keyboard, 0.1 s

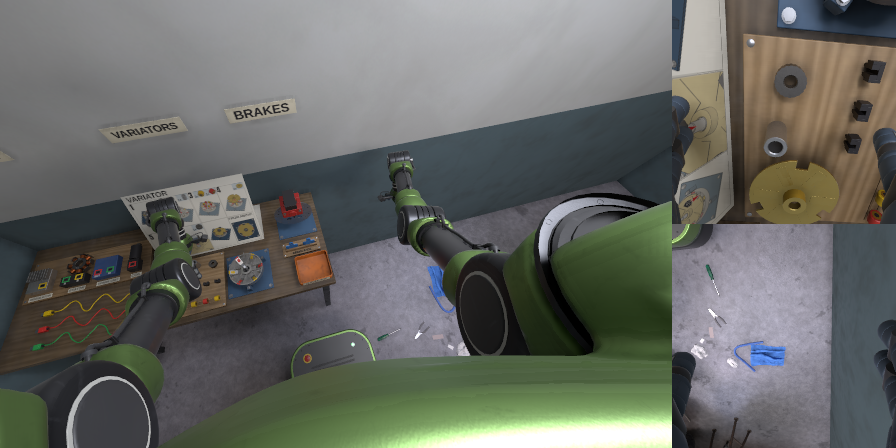R 249 855 553, 0 100 0, -26 0 97, 126, tips 0 -75 146, 12 74 147, -12 74 147. L -521 859 344, 0 100 0, 26 0 -97, 126, tips 0 75 145, 12 -74 147, -12 -74 147. Base. Camera 951, 0 87 50, 100 -1 0

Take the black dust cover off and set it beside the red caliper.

R> d1 f1 L> d1 r1 B 0 -1 0.0
